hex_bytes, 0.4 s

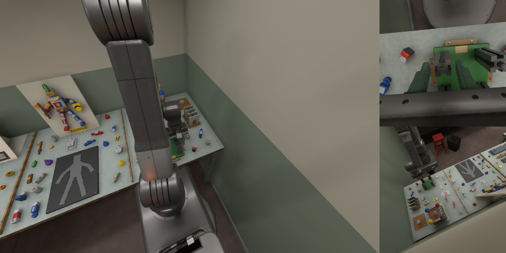R -61 633 395, 7 98 -16, -92 0 -39, 42. Base. Camera 744, 0 77 63, 100 0 0

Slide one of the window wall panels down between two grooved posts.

6B46E857A78E7ACA9DCBC800800800
